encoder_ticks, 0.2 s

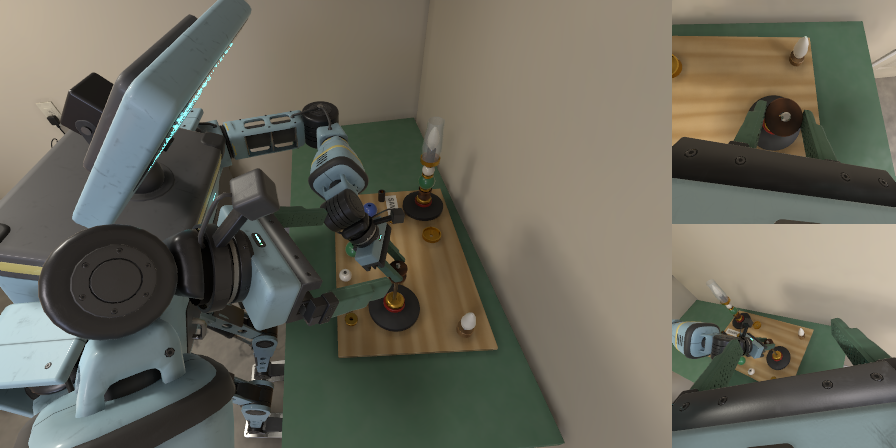R joints 114 52 -30 130 -93 95 44, 412 -199 1322, 74 44 -50, 51 -86 0, 110. L joints 109 23 -93 111 -130 76 77, 528 10 966, 56 -17 -81, -29 -96 0, 43. Torso joints 440. Base. Camera 419 -413 1598, -3 68 -74, 100 -4 -8
3344,2640,1709,3525,985,3130,2551,110,3288,2305,989,3305,572,2918,2919,43,440,0,0,2048

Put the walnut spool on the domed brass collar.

3345,2640,1710,3525,985,3130,2551,110,3243,2301,956,3289,510,2886,2936,38,440,0,0,2048
